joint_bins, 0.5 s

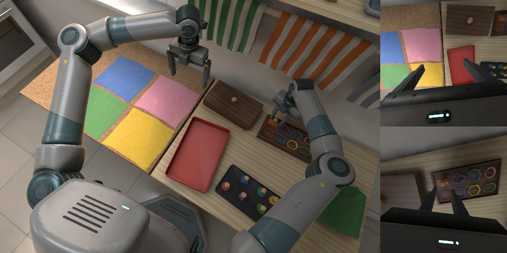R joints 86 30 -93 60 -91 83 -126, 768 -294 853, 0 -1 -100, -41 -91 1, 44. L joints 107 26 -89 89 105 -98 64, 633 118 1095, 0 0 -100, 0 -100 0, 128. Torso joints 670. Base. Camera 151 -128 1779, 39 19 -90, 44 -90 -1

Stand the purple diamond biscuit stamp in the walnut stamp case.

128 169 128 224 120 128 245 87 128 128 128 128 128 128 128 255 128 128 128 128
